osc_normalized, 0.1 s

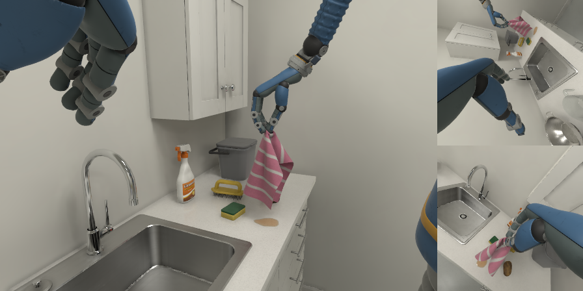R 626 -240 376, 0 0 -100, 99 17 0, 0, tips 31 77 195, 37 101 198, 7 80 199, -22 88 194. L 645 579 519, 70 12 -71, -17 98 0, 154, tips 26 18 196, 36 -165 199, 7 -168 200, -22 -169 194. Camera 336 738 550, 44 -87 -23, -89 -45 -2

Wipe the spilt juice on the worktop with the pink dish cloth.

[0.000, 0.000, 0.000, 0.000, 0.000, 0.000, 1.00, 0.000, 0.000, 0.000, 0.000, 0.000, 0.000, 0.000, 0.000, 0.000, 0.000, 0.000, 0.000, 0.000, 0.000, 0.000, 0.000, 0.000, 0.000, -1.00, 0.000, 0.000, 0.000, 0.000, 0.000, 0.000, 0.000, 0.000, 0.000, 0.000, 0.000, 0.000]
